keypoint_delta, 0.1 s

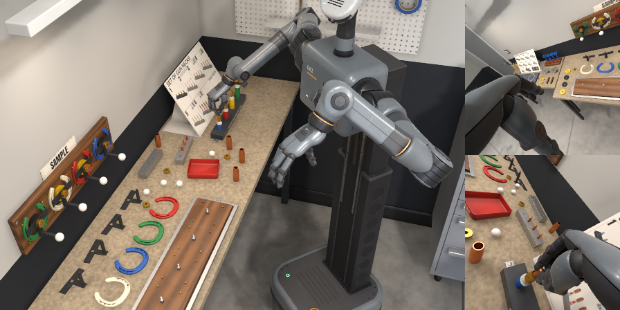R -105 1331 1979, 1 100 0, -93 1 -38, 0, tips 13 39 122, 24 55 125, 6 48 121, -14 43 56. L 129 887 1044, 0 100 0, 90 0 44, 96, tips 17 13 122, 29 -106 123, 6 -107 125, -18 -107 121. Base. Camera 2318, -2 63 78, 100 3 0

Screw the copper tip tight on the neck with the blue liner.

R501499497500501497497500507t511527488i499483493m500494497r500499501 L501500500500500500500500500 B500500500
